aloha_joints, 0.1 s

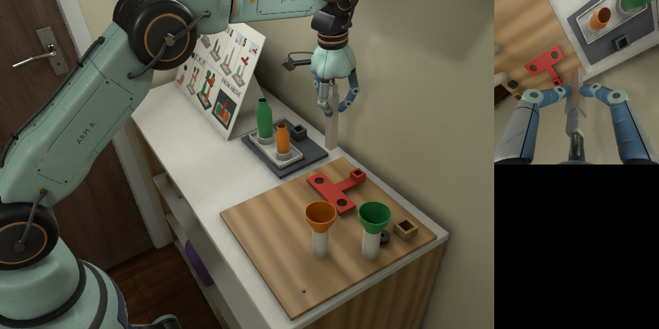R joints -3 38 54 -1 77 -27, 615 29 186, 1 0 -100, 87 50 0, 17, tips 0 -17 146, 13 7 144, -15 9 146. Torso joints 213. Base. Camera 115 -603 714, 31 70 -65, 87 -48 -11
[-0.049, 0.668, 0.947, -0.014, 1.343, -0.473, 0.12, 0.000, -0.017, 0.146, 0.013, 0.007, 0.144, -0.015, 0.009, 0.146, 0.213, 0.000, 0.000, 0.000]

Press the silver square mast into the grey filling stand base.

[-0.152, 0.701, 0.889, -0.033, 1.372, -0.377, 0.02, 0.000, -0.005, 0.140, 0.003, 0.003, 0.139, -0.002, -0.002, 0.138, 0.213, 0.000, 0.000, 0.000]
